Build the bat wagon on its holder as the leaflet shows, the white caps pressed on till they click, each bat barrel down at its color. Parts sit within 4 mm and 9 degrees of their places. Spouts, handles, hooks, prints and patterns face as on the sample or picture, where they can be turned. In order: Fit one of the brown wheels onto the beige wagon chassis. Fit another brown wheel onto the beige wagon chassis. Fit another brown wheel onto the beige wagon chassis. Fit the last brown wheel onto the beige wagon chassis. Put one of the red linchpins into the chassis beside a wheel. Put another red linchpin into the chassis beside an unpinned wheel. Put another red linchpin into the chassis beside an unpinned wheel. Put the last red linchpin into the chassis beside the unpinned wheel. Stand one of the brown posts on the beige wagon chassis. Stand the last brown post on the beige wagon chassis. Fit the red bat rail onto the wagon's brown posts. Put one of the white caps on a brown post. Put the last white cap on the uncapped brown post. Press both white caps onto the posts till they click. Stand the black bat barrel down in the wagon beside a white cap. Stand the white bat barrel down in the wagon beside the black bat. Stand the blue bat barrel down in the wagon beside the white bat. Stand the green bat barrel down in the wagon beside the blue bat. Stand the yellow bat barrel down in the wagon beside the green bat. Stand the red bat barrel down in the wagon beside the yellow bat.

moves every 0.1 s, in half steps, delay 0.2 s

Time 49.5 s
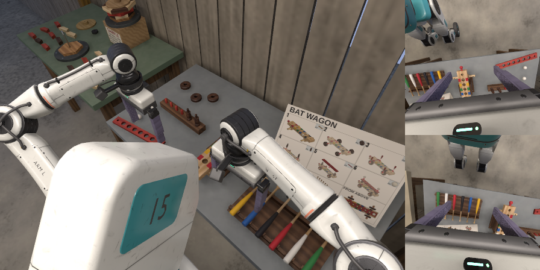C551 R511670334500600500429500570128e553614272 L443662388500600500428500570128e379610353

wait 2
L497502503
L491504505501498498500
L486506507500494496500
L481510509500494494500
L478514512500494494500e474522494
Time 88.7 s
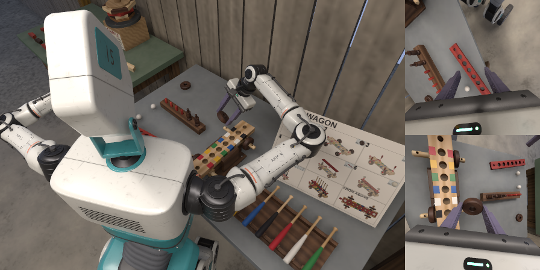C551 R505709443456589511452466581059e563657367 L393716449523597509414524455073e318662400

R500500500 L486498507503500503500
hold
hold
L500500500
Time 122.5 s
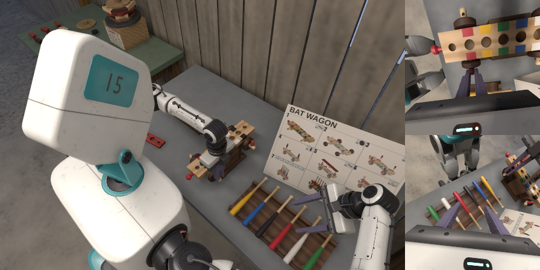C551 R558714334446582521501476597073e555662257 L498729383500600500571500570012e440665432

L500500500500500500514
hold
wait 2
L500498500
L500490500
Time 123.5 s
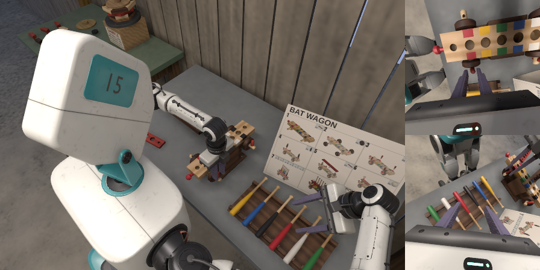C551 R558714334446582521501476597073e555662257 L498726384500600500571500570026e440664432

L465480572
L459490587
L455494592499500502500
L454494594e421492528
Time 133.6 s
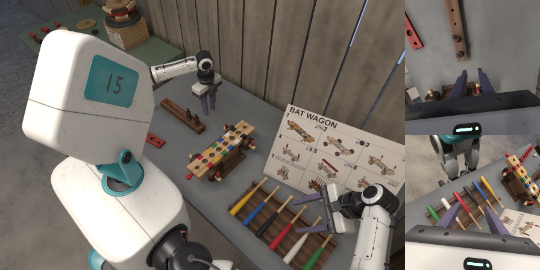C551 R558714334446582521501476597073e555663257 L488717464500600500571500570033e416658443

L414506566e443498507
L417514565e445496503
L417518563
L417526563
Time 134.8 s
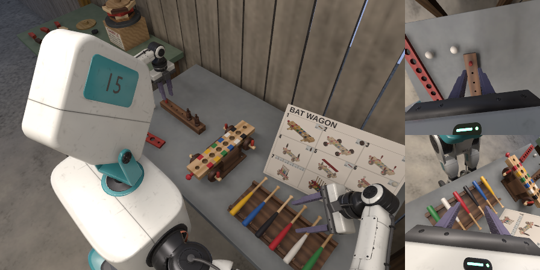C551 R558714334446582521501476597073e555663257 L435729505500600499571500570033e390662445

hold
L500500500
hold
hold
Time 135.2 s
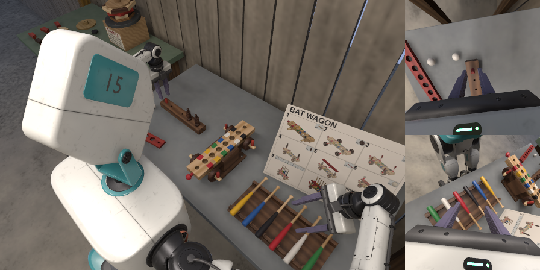C551 R558714334446582521501476597073e555663257 L431731508500600500571500570033e390663445

L500508500
L499516502
L501528503
L502536501
L500532500
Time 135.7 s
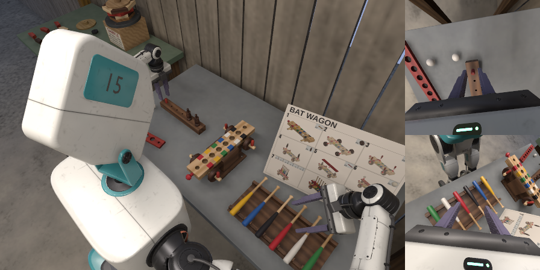C551 R558714334446582521501476597073e555663257 L431733508500600500571500570033e390663445

L500520500e499502497
L500510500e500496500
hold
hold
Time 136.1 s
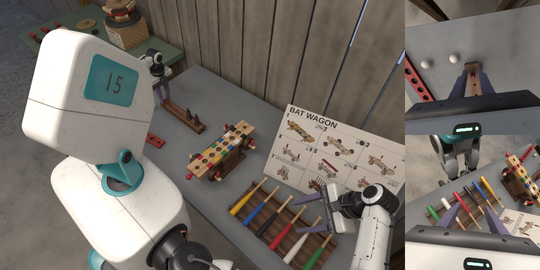C551 R558714334446582521501476597073e555663257 L431739508500600500571500570033e391665445

L500500500500500500467
L500500500
hold
hold
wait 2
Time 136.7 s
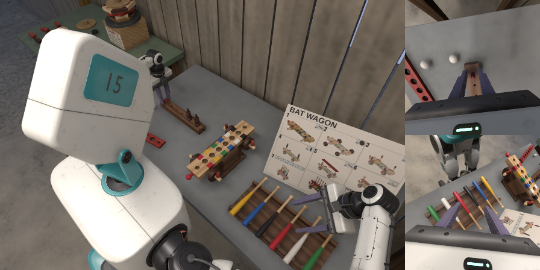C551 R558714334446582521501476597073e555663257 L431740508500600500571500570029e391665445

hold
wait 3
L500490500
L500478500
L500464500
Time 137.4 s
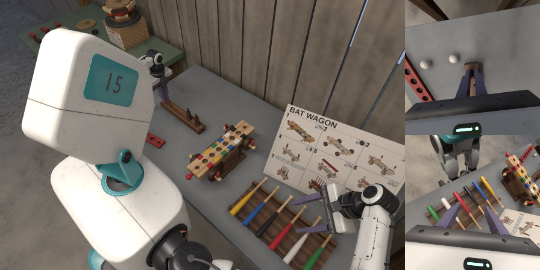C551 R558714334446582521501476597073e555663257 L431739508500600500571500570012e391665445

L501456498
L504456491
L509462478
L518476451
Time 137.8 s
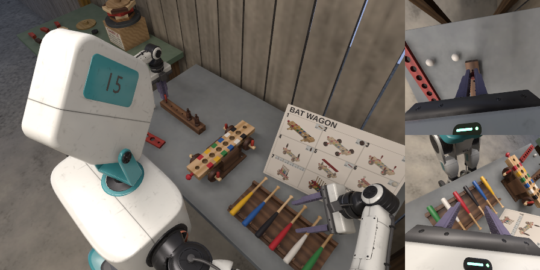C551 R558714334446582521501476597073e555663257 L432731508500600500571500570012e390662445

L531486426
L536492409
L538494403
L539498401e473498493
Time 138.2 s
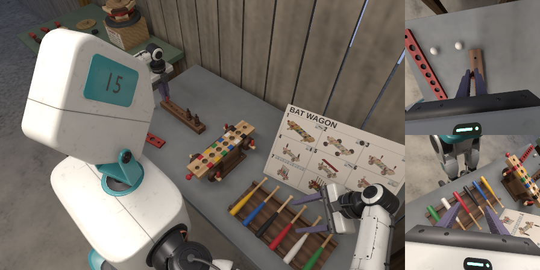C551 R558714334446582521501476597073e555663257 L436726496500600501571499570012e383661444

L539498401e484496496
L539496401e492494499
L541498402
L541496402
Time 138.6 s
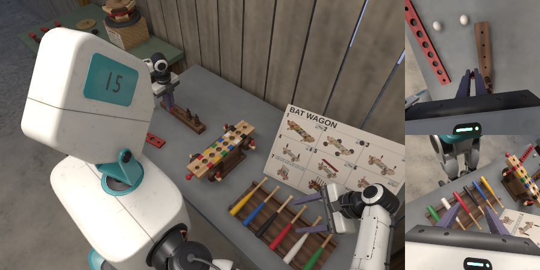C551 R558714334446582521501476597073e555662257 L445725474500600501571499570012e376661443

L541494402
L538496403
L538496403
L540496404
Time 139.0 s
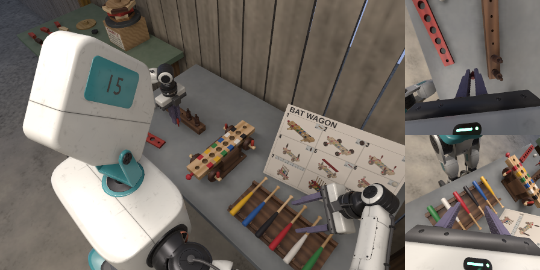C551 R558714334446582521501476597073e555663257 L453724453500600501571499570012e378661443

L540496404
L538496403
L538496405
L534496414e555496503
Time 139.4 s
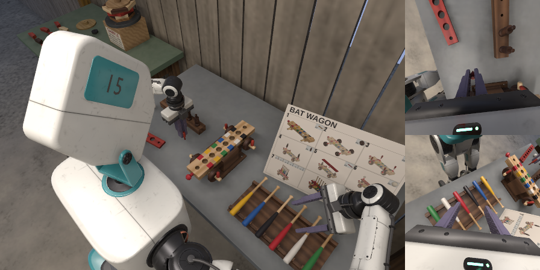C551 R558714334446582521501476597073e555663257 L462723432500600501571500570012e386662445

L529498430
L520498452
L511500470
L506498485
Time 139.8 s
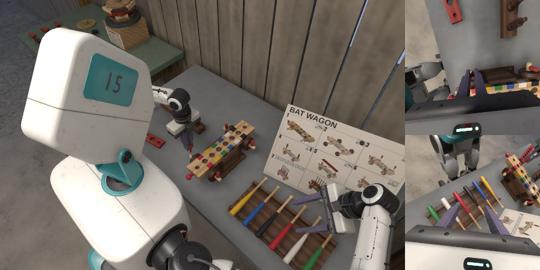C551 R558714334446582521501476597073e555662257 L468723415500600500571500570012e399661445

hold
hold
hold
hold
L499504502
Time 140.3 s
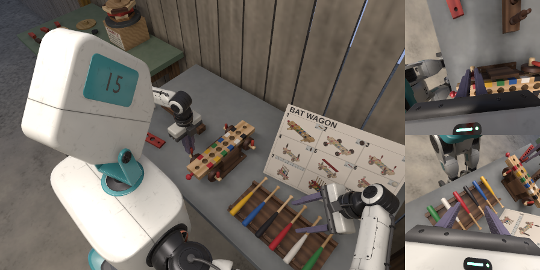C551 R558714334446582521501476597073e555663257 L469722412500600500571500570012e402662445

L500508500
L500512500
L500514500
L499518502
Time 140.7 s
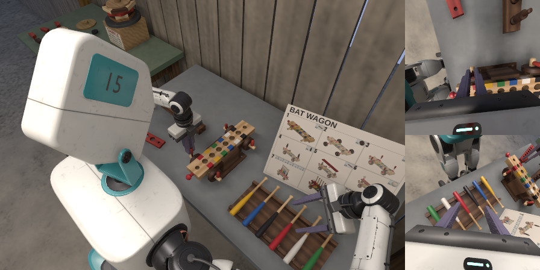C551 R558714334446582521501476597073e555663257 L469724412500600500571500570012e402662445

L500522500
L500520500
L500516500
hold
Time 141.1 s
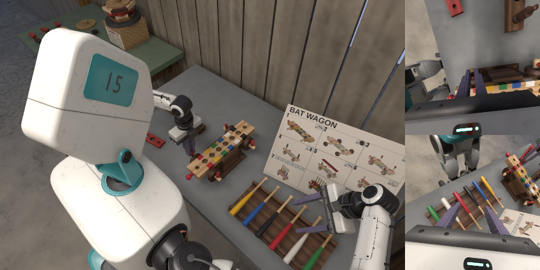C551 R558714334446582521501476597073e555662257 L469728412500600500571500570012e402664445

L500502500
hold
hold
L500500500500500500514
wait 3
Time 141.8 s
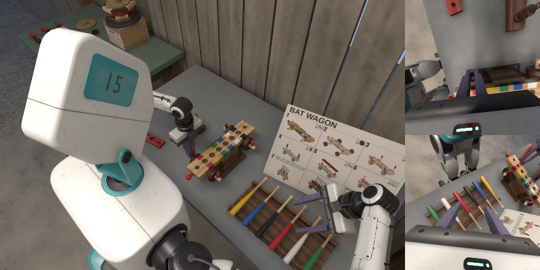C551 R558714334446582521501476597073e555662257 L469729412500600500571500570012e402665445

hold
hold
L500494500
L500486500
L500474506
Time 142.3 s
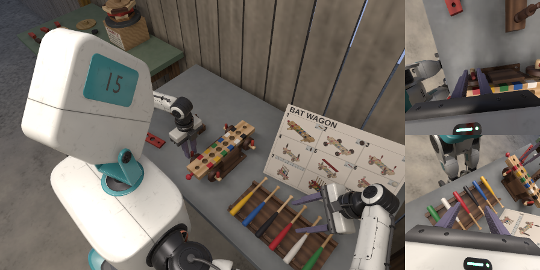C551 R558714334446582521501476597073e555663257 L469729412500600500571500570026e402665445

L499462517
L499466539
L497480564
L497492579
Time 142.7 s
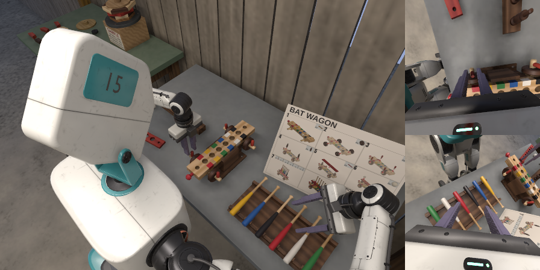C551 R558714334446582521501476597073e555662257 L469724414500600500571500570026e401662445

L497500579
L497502564
L497502542
L499500523
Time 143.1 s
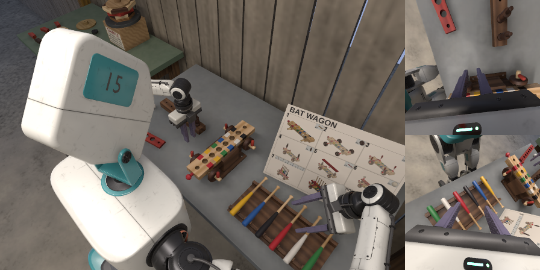C551 R558714334446582521501476597073e555663257 L469721429500600499571500570026e396661445

hold
L499500502
hold
hold
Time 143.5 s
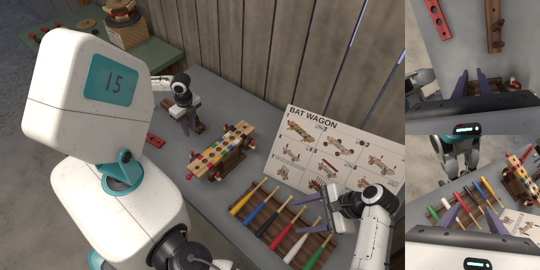C551 R558714334446582521501476597073e555662257 L469721435500600500571500570026e394661445

B504500500
B514500500
B524500500
B525500500
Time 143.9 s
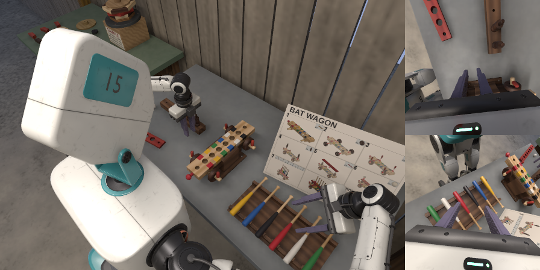C551 R559714334447582521501476597073e555663257 L469721436500600500571500570026e395661446

B514500500
hold
hold
hold
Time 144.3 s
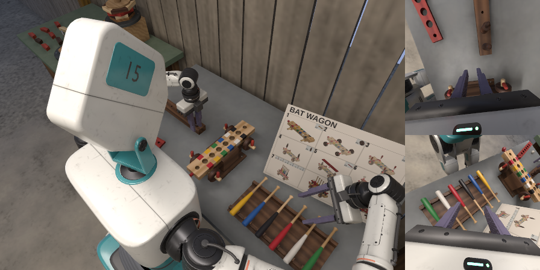C551 R566714341446582520501477597073e561663263 L476722442500600500571501570026e401661452

hold
hold
hold
L499500523500500500519
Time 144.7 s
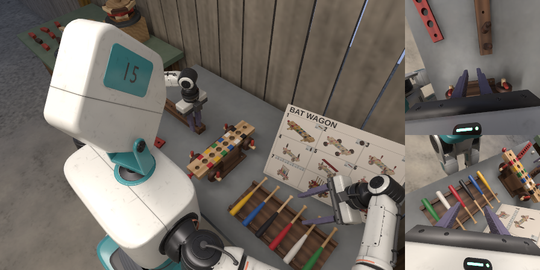C551 R565714341446582521501476597073e561663263 L475722442500600500571500570026e401661452

L498502551
L497502575
L496502587
L495502580
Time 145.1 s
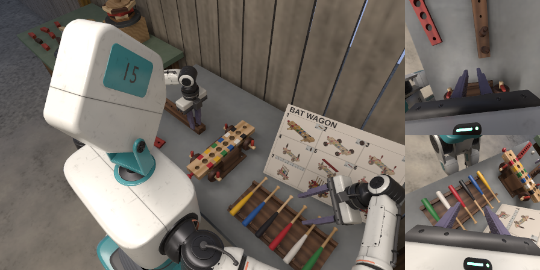C551 R565714341446582521501476597073e561662263 L474722447500600500571500570026e400661452

L496502561
L499500532
hold
hold
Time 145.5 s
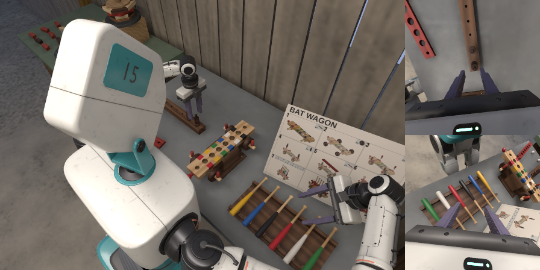C551 R565714341446582521501476597073e561662263 L474722463500600499571501570045e400661452

L500500500
L499502502
L500512500
L500526500
